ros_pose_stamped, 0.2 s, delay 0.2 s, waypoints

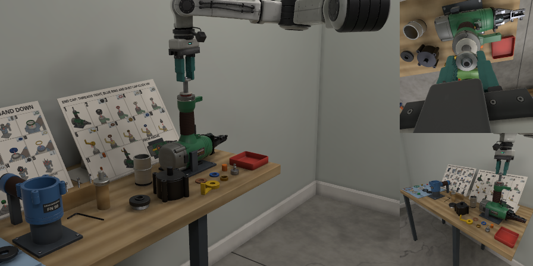R 905 91 311, 0 0 -100, 23 -97 0, 35. Camera -342 912 555, 79 -55 -28, -58 -81 -3
pose: {position: {x: 0.9054, y: 0.0905, z: 0.3108}, orientation: {x: -0.993, y: -0.117, z: 0.000, w: 0.002}}
gripper: {position: 0.0348}

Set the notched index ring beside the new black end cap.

pose: {position: {x: 0.9057, y: 0.0905, z: 0.3304}, orientation: {x: -0.993, y: -0.117, z: 0.003, w: 0.000}}
gripper: {position: 0.0000}
